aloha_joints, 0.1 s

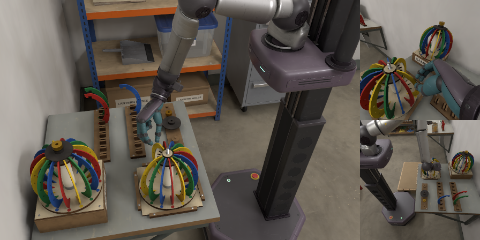R joints -17 73 -26 103 -55 -65 63, 516 109 157, -10 48 -87, 93 35 8, 11, tips 15 35 124, 23 61 125, 7 61 125, -10 38 60, -21 40 54. Torso joints 921. Base. Camera 593 923 991, -15 -72 -67, -98 19 1
[-0.290, 1.277, -0.454, 1.804, -0.953, -1.142, 1.105, 0.11, 0.015, 0.035, 0.124, 0.023, 0.061, 0.125, 0.007, 0.061, 0.125, -0.010, 0.038, 0.060, -0.021, 0.040, 0.054, 0.921, 0.000, 0.000, 0.000]

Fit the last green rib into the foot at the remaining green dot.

[-0.202, 1.241, -0.468, 1.797, -0.944, -1.077, 1.270, 0.19, 0.015, 0.030, 0.124, 0.023, 0.063, 0.125, 0.007, 0.065, 0.126, -0.010, 0.039, 0.062, -0.021, 0.040, 0.056, 0.921, 0.000, 0.000, 0.000]
